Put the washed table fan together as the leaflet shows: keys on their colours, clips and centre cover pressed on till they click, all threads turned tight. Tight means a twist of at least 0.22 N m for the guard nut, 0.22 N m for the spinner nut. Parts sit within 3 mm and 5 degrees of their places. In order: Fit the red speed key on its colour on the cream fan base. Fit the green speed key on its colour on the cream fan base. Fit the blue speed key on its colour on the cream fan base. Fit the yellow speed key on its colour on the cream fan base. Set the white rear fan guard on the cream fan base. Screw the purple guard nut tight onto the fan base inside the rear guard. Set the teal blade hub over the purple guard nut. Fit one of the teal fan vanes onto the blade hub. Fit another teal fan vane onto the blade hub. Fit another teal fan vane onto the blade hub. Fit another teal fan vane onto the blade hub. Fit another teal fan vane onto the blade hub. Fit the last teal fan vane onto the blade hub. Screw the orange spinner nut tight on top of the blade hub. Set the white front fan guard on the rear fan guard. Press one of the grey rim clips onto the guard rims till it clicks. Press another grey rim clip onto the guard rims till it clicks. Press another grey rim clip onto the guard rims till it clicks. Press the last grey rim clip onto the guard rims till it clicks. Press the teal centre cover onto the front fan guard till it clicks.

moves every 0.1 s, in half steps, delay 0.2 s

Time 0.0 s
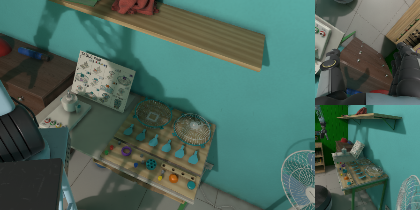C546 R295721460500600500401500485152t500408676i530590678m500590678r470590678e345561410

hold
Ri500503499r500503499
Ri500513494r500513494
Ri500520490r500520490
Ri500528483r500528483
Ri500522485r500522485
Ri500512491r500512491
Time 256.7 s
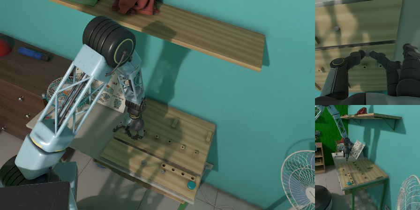C546 R494757443499600500417500556012t500481676i530603673m500517678r470598675e467585394

R412428590500522503500
R412430590501524501500
R411434592500524500500
R409436596500524500500
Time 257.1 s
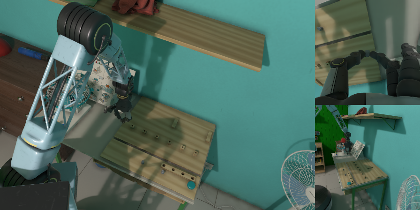C546 R476743462499600501428498569012t500481676i530601674m500517678r470597676e452580396

R409440596501524501500
R411448595501524501500
R409456593501524501500
R415472590500522500500
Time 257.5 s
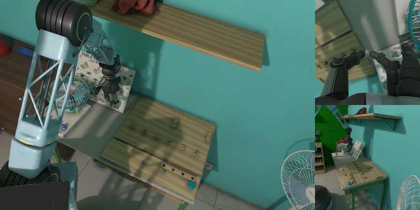C546 R457730481499600501441498581012t500481676i530601674m500517678r470597676e439579400

R421488585501520501500
R429502573501518501500
R439514563501518501500
R448520553501516501500
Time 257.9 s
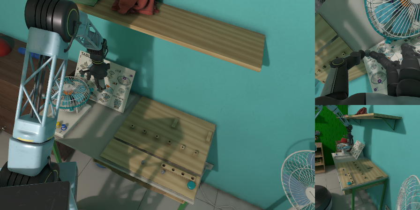C546 R441725498499600501454498589012t500481676i530601674m500517678r470597676e431584409

R458524543503514500500
R469524532503510500500
R479522522
R490518510
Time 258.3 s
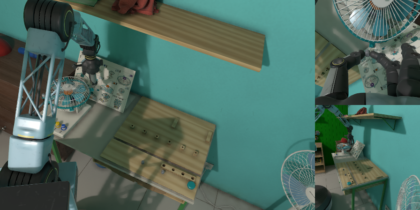C546 R431729509499600502464498593012t500481676i530601674m500517678r470597676e426590416

R499508504500500500500
hold
R500500500
hold
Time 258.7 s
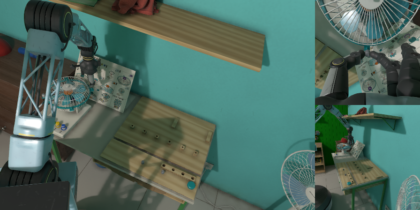C546 R429732511499600502465498594012t500481676i530601674m500517678r470597676e425592418

hold
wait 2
R501500499
hold
hold
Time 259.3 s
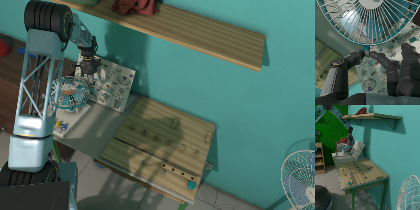C546 R429732511499600502465498594012t500481676i530601674m500517678r470597676e425592418

hold
R501510501
R503522503
R503530503
R501526501
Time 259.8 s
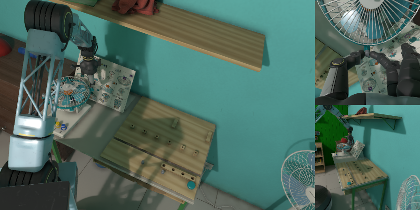C546 R429733511499600502465498594012t500481676i530601674m500517678r470597676e425593419

R501518499
R499512499
R500506500
hold
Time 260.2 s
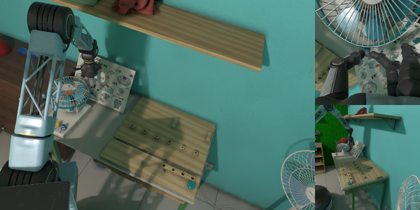C546 R429738511499600502465498594012t500481676i530601674m500517678r470597676e425595421

hold
R500500500
hold
R499504499t500518492i500502498m500473487r500502498
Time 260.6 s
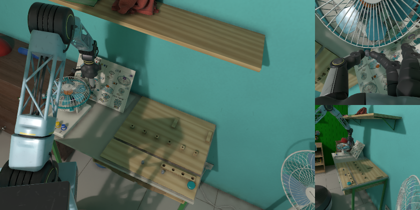C546 R429738511499600502465498594012t500481676i530601674m500517678r470597676e425595421

R500510497t500530484i500503498m500456473r500503498
R500516497t500536479i500501499m500449464r500502499
R500518500i500497501r500499500
R500518500t500535480i500496502m500448463r500497501
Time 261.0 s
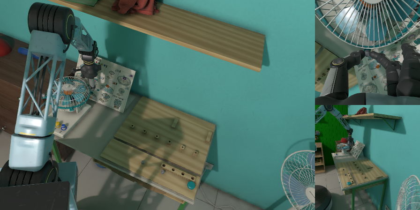C546 R429740511499600502465498594010t500482675i530602673m500516677r470599675e425595422

R500522500t500535480i500495502m500447462r500497501
R500524500i500496502r500498501
hold
hold
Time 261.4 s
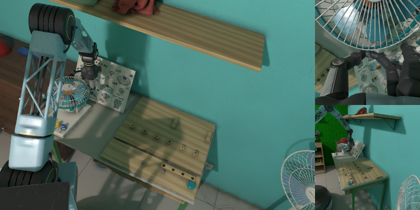C546 R429742511499600503465497594009t500484674i530598675m500516677r470596675e426596423

R500506500
R500494500t500527486i500499500m500457475
R500492500t500510496i500499500m500483494
Rt500500499i500501500m500499500
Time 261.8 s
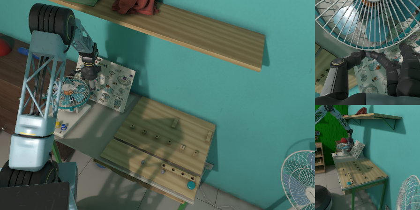C546 R429741511499600502465497594010t500483674i530595676m500516677r470595676e426596422

R500494500t500500499i500501500m500500499
R500490500t500502499m500498499
R500472500t500502499m500498499
R503452494t500500499m500499499
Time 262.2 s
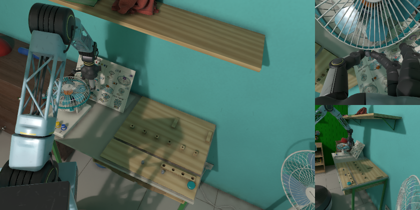C546 R429740511499600502465498594014t500481674i530596676m500519678r470595676e425595422

R519440477500498500500t500495500i500503498m500505499r500504498
R540442453499496501500t500492501i500516491m500507500r500515492
R565450427499494501500t500493502i500520488m500507501r500520488
R579464410499494501500t500495502r500519488
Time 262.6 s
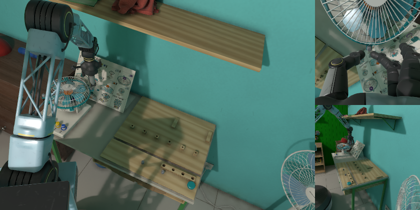C546 R433730507499600502464498593019t500478674i530600674m500521677r470600674e427588415

R586484400500494500500t500496501i500514490r500515489
R589506397499492499500i500510492r500510493
R589524397497492500500i500507494m500501500r500507495
R589536400497490500500i500503497
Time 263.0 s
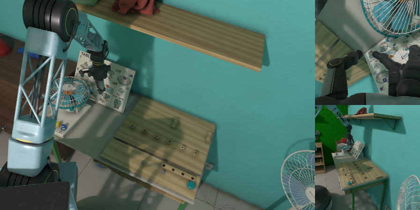C546 R452726485499600503458497591028t500473675i530622659m500525678r470623659e435579401

R588544401499490499500i500504496r500501499
R585550401499490499500r500501499
R584554403499490499500
R585558404499490499500i500503497
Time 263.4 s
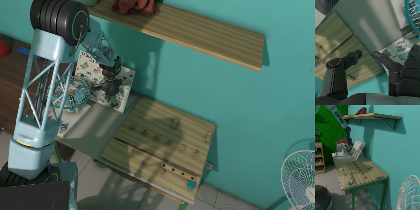C546 R467734467498600502453497588029t500472675i530621660m500525678r470623659e444577394

R584560405499490499500
R582560404497490500500
R582560407499490499500i500503497
R582560407499490499500
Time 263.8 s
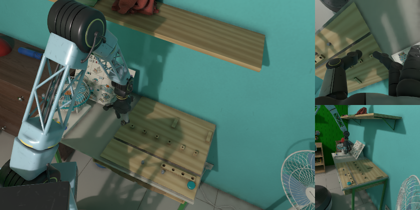C546 R484746448498600501447498584030t500472675i530620661m500525678r470623659e457579392

R578558408499490499500i500503497
R575556414500490500500i500503497
R568550421500490500500i500506495
R560546430499492499500
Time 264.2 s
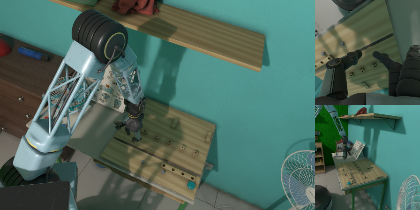C546 R500758429498600501440498580030t500472675i530618663m500525678r470623659e473584388

R552540441499492499500i500508493
R545538448500492497500i500503497
R539534457501494499500
R528532466500496500500
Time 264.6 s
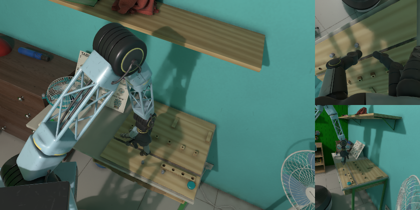C546 R511767417498600500436499576030t500472675i530625657m500525678r470623659e485590384

R518528479
R510524487499498499500
R504514496
hold
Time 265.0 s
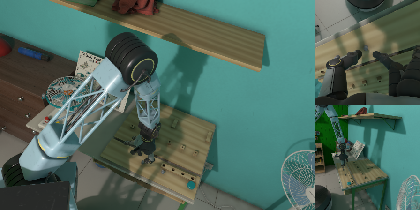C546 R515773411498600500434499575030t500472675i530624657m500525678r470623659e491594383

hold
hold
R500512497
R500524497
R501530499
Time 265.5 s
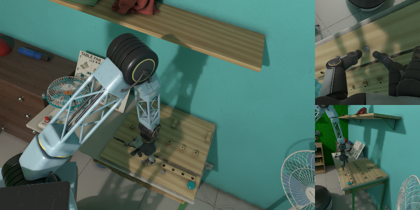C546 R515775411499600500434499575030t500472675i530624657m500525678r470623659e491595384

R501528501501500499500
R499524499
R500518500t500501500m500499500
R500510500t500504500m500495500
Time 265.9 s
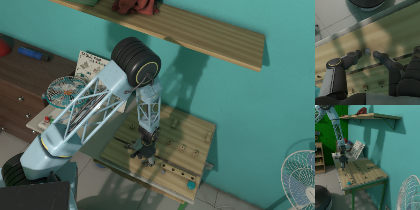C546 R516780411499600500434499575030t500472675i530624657m500525678r470623659e494600387

R499506501t500508500m500492500
R499504501t500510500m500490500
R500504500t500502500i500499501m500497499r500501499
Ri500501500m500500501r500502498
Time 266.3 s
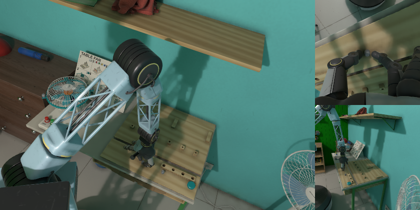C546 R516781411499600500434499575017t500478676i530624657m500519678r470623659e495601388

Rt500502499i500499501m500495498r500501499
Rt500506498i500495504m500489496r500498501
Rt500509497i500491507m500485494r500494505
Ri500491507m500487495r500492506
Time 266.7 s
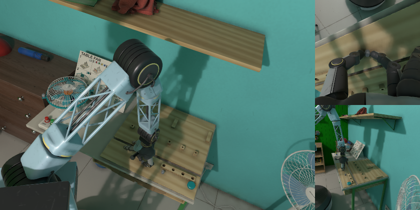C546 R516782411499600500434499575013t500479675i530619662m500516677r470619662e495601388

R497490503t500509497i500494504m500488496r500493505
R494472503i500497502r500495503
R482452510500494500500r500499501
R462442519500488500500i500502499
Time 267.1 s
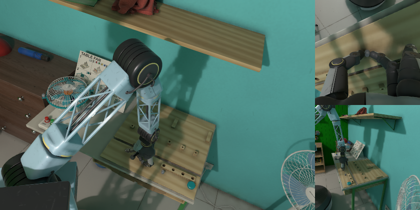C546 R515779412499600500434499575012t500480675i530607671m500516677r470607671e494599387

R437436533500482500500
R419434544500476500500
R405432549499472501500
R396432555499470501500
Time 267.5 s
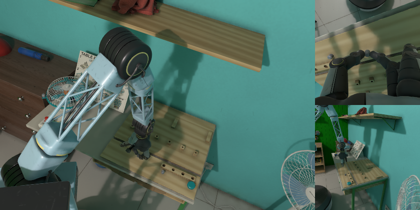C546 R504767417500600501425499567012t500480675i530608670m500516677r470608671e482589386

R393432558500468503500e415452496
R390434558500466503500e419456491
R390438558500464503500e428462488
R389442560501464501500e435468487
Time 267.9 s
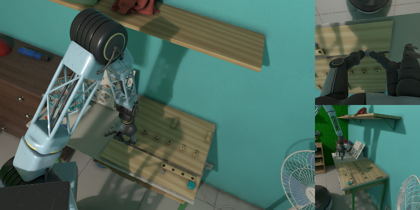C546 R483753429499600500413499548012t500480675i530608670m500516677r470608670e464579385

R386446560501464501500e440474490
R385448561499462501500e448480494
R383454562499460501500
R384460565500462503500
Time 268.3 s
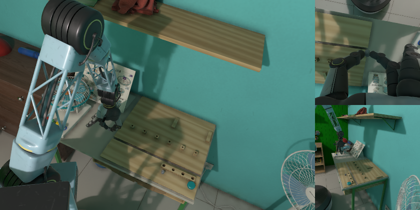C546 R457741442499600500402499521012t500480675i530608670m500516677r470608670e451573383

R383464562500464503500
R388470561500464503500
R395476557500464503500
R405480552501466501500
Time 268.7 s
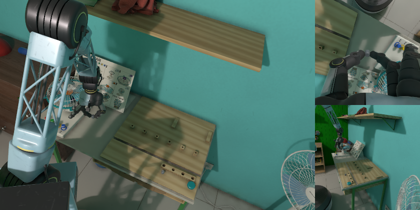C546 R437734453498600499400498498012t500480675i530608670m500516677r470608670e443572385

R417482545501470501500
R424486538500474503500
R437490533500476503500
R447496529501478501500
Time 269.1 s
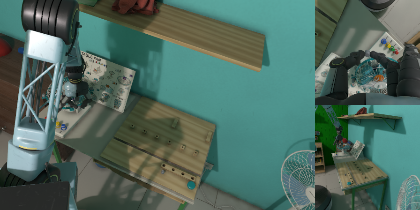C546 R419731462498600499403498476012t500480675i530608670m500516677r470608670e438573390

R459504522500484500500
R472512515
R486512509
R496506501501500501500
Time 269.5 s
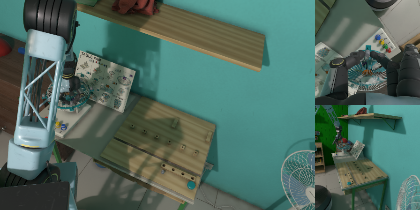C546 R410731467498600498406497465012t500480675i530608670m500516677r470608670e436576395

hold
hold
hold
R501512501
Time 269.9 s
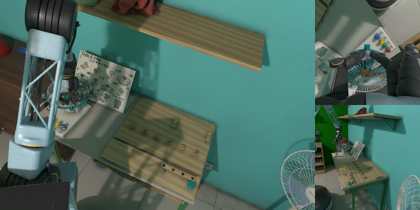C546 R409732468497600498406497465012t500480675i530608670m500516677r470608670e436576396

R501524501
R500532500
R500528497
R500520497
R500514500
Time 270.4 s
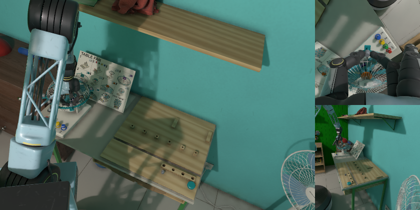C546 R410737468497600498406497465012t500480675i530608670m500516677r470608670e437579400

R501508501
hold
hold
hold
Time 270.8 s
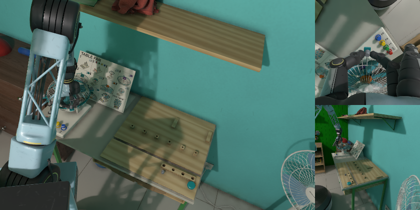C546 R410739468497600498406497465012t500480675i530608670m500516677r470608670e437580401

R503504500500498500500t500517493i500502498m500474488r500503498
R503510500t500530485i500503498m500457474
R503516500t500536479i500501499m500448464r500502499
R501520501i500497502m500448463r500499500
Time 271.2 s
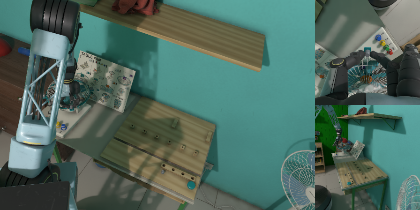C546 R410740467497600498407497464011t500481675i530609670m500516677r470609670e437580402

R501520499t500535479i500497502m500446462
R501524499t500533481i500496502r500497501
Ri500497502r500494504
R500520500499500499500i500497502r500492505
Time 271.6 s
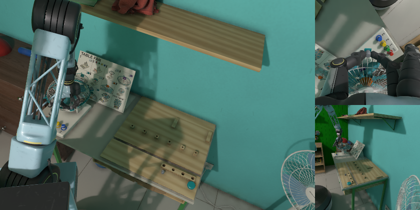C546 R410742468497600499407497464009t500485673i530608670m500517677r470608670e437581403

Ri500496502r500493504
Ri500499501r500498501
Ri500499500r500499500
R500512500i500499500r500499500
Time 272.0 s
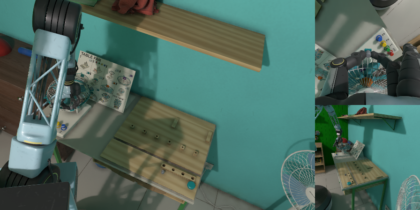C546 R410742468497600498407497464009t500485673i530604673m500517677r470600674e437581403

R500496500i500501499r500498501
R500490500t500517492i500502499m500468485r500499500
R500492500t500501500i500501500m500499500r500501500
R500492500t500500499m500500499
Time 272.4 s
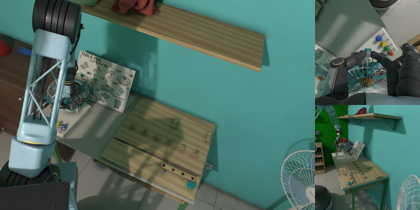C546 R410741468497600498407497464010t500484673i530604672m500517678r470599675e437581402

Rt500500499m500500499
R500480500t500502499m500497499
R501458499t500502499m500497499
R522452488501502499500t500498499m500501499
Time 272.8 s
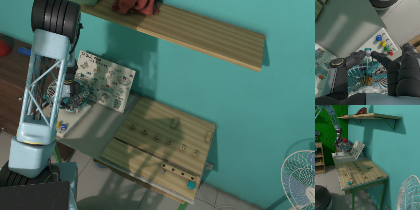C546 R410738468498600498407497464013t500483673i530604673m500519678r470600674e437580401

R556470471500506500500t500493501i500509494m500507500r500510494
R590496453500510500500t500491502i500515490r500513491
R614516443500514500500i500514490r500513491
R624530436500516500500t500495502i500512490r500513490
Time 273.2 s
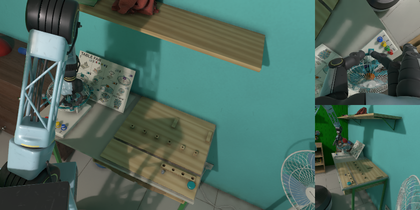C546 R420733463498600499405498468021t500478674i530611668m500523678r470608670e440575392

R628536435500518500500t500496501i500508493m500501500r500512491
R628538435499518499500i500505496r500509493
R626538433499520499500i500505496r500505496
R626538433499520499500i500505496r500502498
